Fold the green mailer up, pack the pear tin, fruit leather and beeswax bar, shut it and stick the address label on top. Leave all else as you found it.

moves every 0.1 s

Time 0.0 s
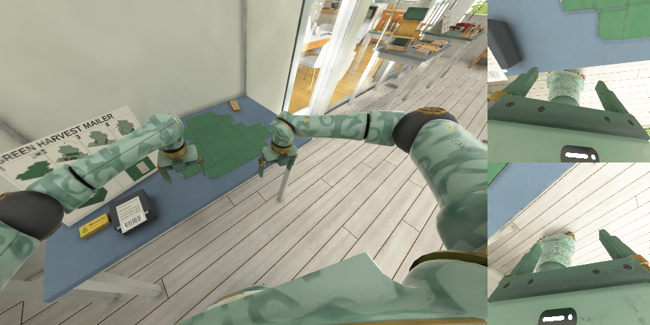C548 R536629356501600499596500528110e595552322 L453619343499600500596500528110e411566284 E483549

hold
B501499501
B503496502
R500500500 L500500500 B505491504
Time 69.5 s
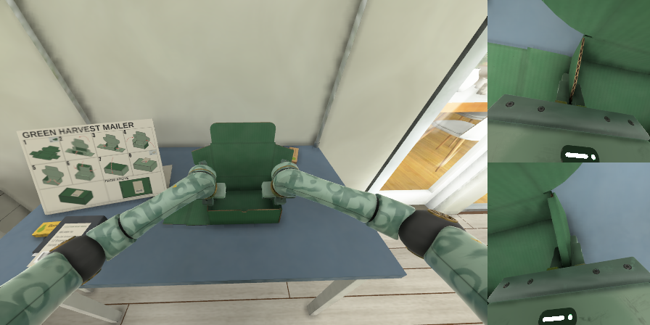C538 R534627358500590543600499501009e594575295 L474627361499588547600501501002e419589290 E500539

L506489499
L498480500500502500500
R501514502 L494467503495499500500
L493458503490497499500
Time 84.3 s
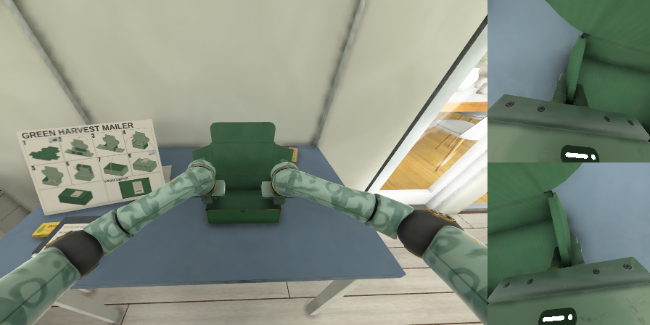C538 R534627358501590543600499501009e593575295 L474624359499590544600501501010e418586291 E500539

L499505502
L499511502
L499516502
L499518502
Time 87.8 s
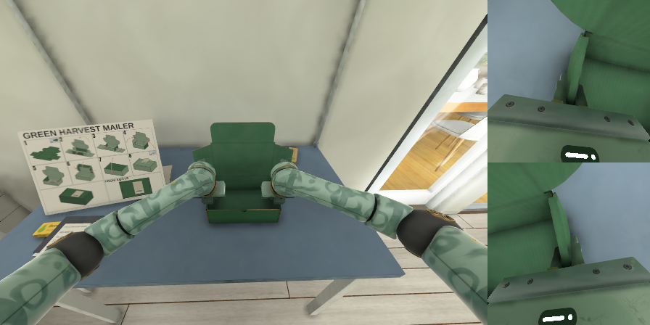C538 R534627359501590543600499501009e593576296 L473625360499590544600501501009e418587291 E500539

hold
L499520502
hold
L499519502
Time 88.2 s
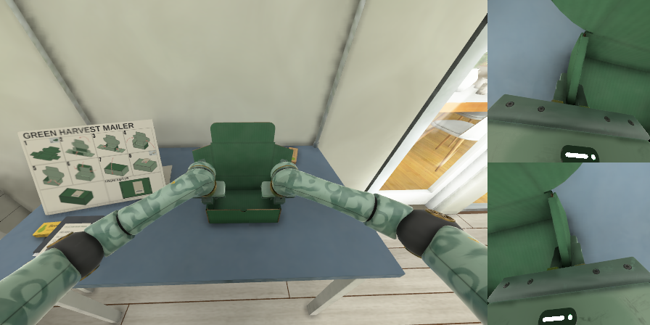C538 R534627359501590543600499501009e593576296 L473625360499590544600500501009e418587291 E500539

hold
hold
L499515500497500500500
L500511498495501499500
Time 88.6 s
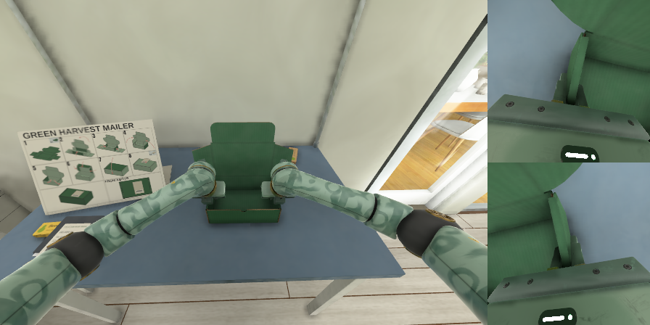C538 R534627359501590543600499501009e593576296 L473625360499590543600501501009e418587291 E500539

L500507496494501499500
L500504495494500500506
L499503496495500503500
L498503498497500506495
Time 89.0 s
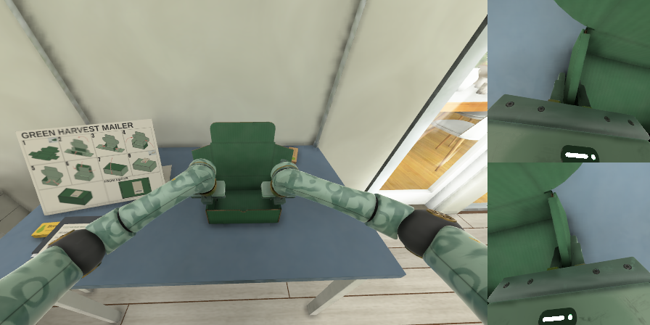C539 R534627358501590543600499501009e593575295 L473625358498592538600501501016e419586292 E500539

L498503500
L498503501500500502497
hold
L498503502500500502497
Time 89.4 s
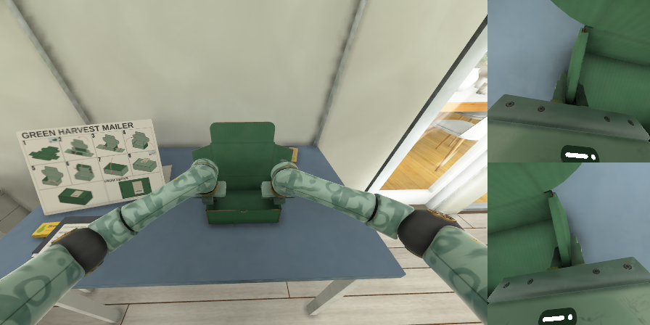C539 R534627358500590543600499502009e593575295 L473626357495593537600505501011e420586292 E500539

hold
hold
R500514501 L498503502499500503497
hold
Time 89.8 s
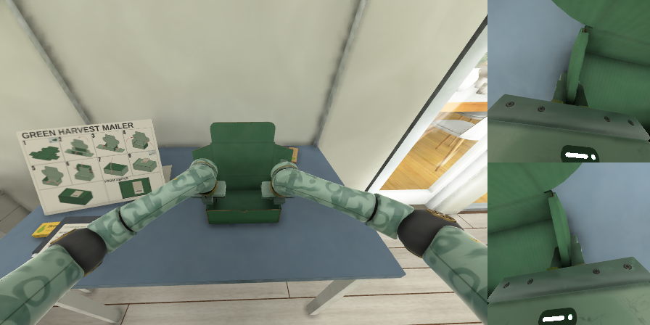C538 R534627358500590543600499501009e593575295 L473625357497593537600503500009e419586292 E500539

hold
hold
L497506501500499503500
L497509501500499502500
L497511501502500503500
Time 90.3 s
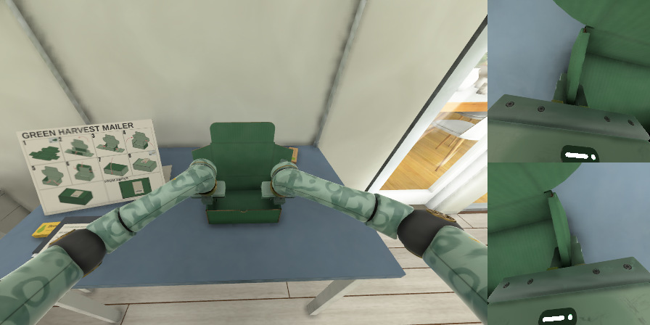C538 R534627358500590543600499501009e593575295 L473626358498593537600502501009e419586292 E500539

L497514502504500503500
L497517501506500503500
L497518501507500503500
hold
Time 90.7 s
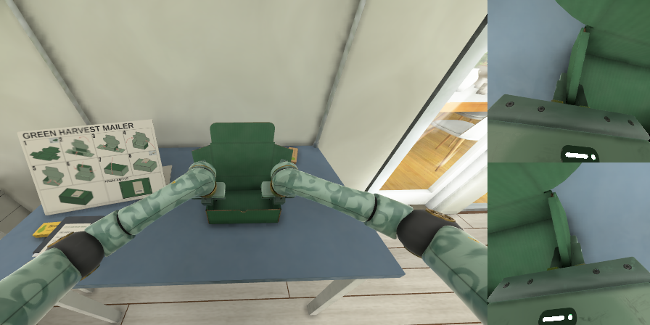C538 R534627359500590543600499501009e593576296 L473626358498591541600502501009e418587291 E500539

L497519500
L497518500
hold
hold
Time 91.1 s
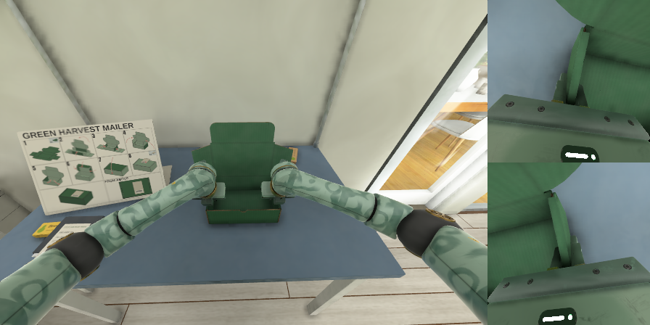C538 R534627359500590543600499501009e593575296 L473626358498591542600502501009e418587291 E500539

L497518500
hold
hold
hold
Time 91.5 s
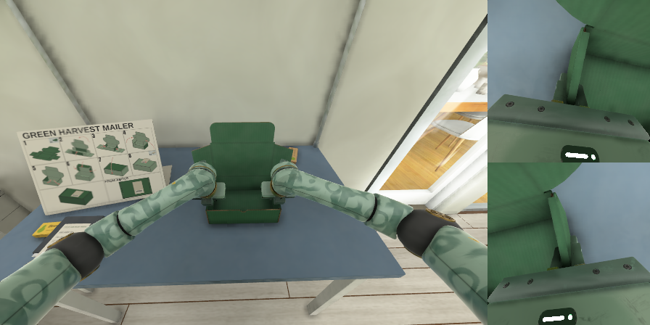C538 R534627359500590543600499501009e593575296 L473626358498591542600502501009e418587291 E500539

hold
L497517500504500503500
L497517500505500502500
L497517500505500502503
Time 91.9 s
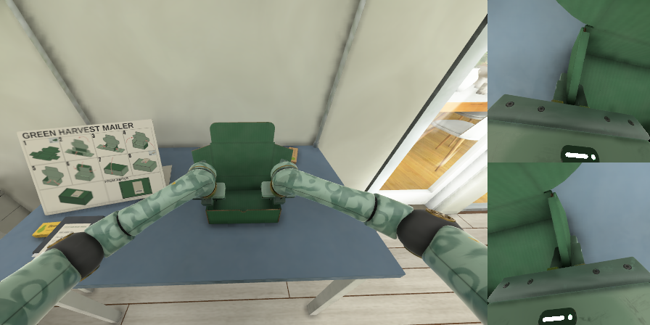C538 R534627359500590543600499501009e593575296 L473626358498590542600502501009e418587291 E500539

L497517500505500502500
hold
hold
hold
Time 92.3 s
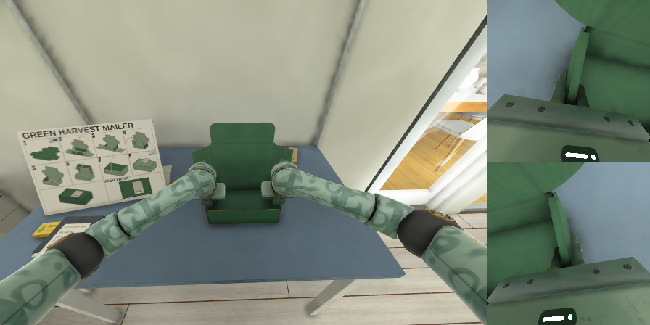C538 R534627359500590543600499501009e593575296 L473626358497590543600503501012e418587291 E500539

hold
hold
hold
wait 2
E508500
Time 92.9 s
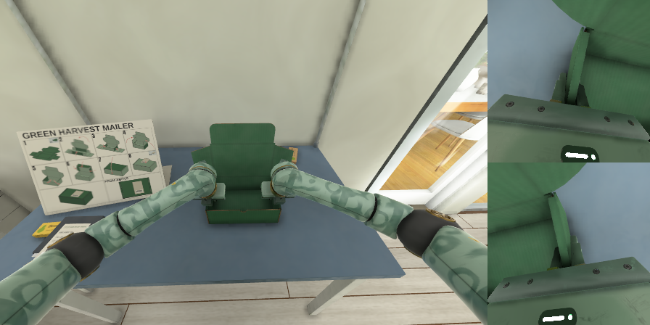C538 R534627359500590543600499501009e593575296 L473626358497590543600503501012e418587291 E500539

E530500
E563500
E597500
E623500
